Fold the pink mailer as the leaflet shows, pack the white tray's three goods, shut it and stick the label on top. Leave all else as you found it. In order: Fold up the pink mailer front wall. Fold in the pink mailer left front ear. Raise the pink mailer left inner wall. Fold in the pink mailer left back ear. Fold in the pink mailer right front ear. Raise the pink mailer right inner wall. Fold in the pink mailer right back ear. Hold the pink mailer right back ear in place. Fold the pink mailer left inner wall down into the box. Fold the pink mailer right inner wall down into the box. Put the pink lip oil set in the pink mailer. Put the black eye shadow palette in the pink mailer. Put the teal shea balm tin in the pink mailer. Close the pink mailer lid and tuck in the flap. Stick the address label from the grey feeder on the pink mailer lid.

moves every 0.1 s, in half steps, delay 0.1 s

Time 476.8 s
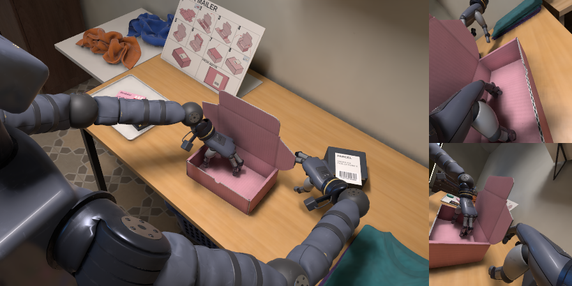C548 R565718415468585543479450584058t515510624i523583625m506584625r490541566l479539559e540678314 L516741441502600500403501525080t517503624i523407625m506408624r490460565l479460559e420670428

R451506496
R453506507
R458506516i502500500
R470504517
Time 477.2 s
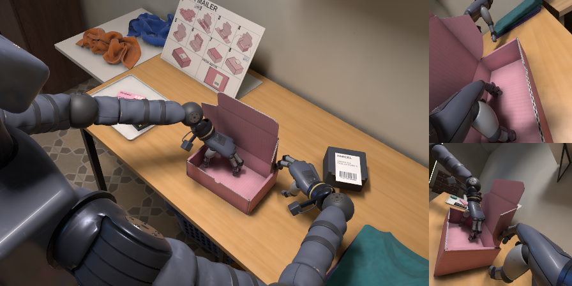C548 R556719413469585543479450584058t515510624i522582625m506584625r490541566l479539559e538681309 L516741441502600500403501525080t517503624i523407625m506408624r490460565l479460559e420670428

R502504501
R535504481i502502500
R553502471
R554502474i501502500
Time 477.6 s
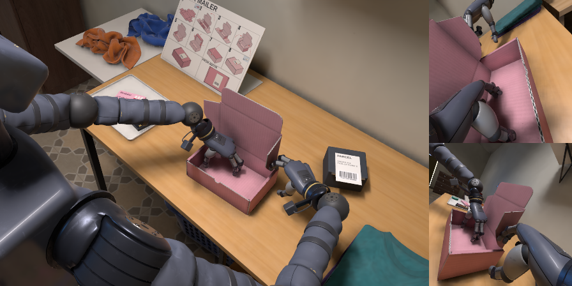C548 R556719413468585543478450584058t515510624i524582625m506584625r490541566l479539559e538681308 L516741441501600500403501525080t517503624i523407625m506408624r490460565l479460559e420670428

R534502487i500501500
R513504499i499500500
R503504503
hold
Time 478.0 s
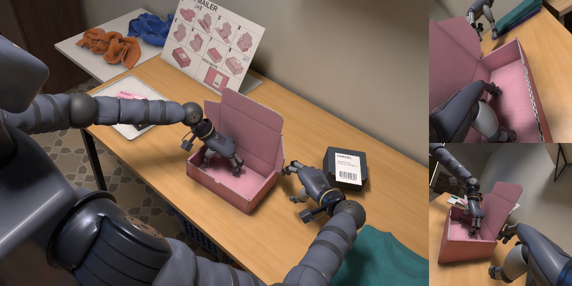C548 R563719409468585543478449584058t515510624i525583625m506584625r490541566l479539559e539679309 L516741441502600500403501525080t517503624i523407625m506408624r490460565l479460559e420670428

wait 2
R503506503
R503508503
R503508503
hold
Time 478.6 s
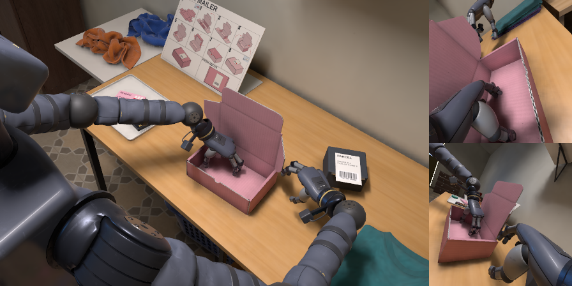C548 R563719408468585543478450584058t515510624i524583625m506584625r490541566l479539559e539679309 L516741441502600500403501525080t517503624i523407625m506408624r490460565l479460559e420670428

hold
R502494495493502497500 L495506502
R502484486484506491500e520478461 L495486502e486488518
R499480482483506490500e522470455 L494458499500506500500
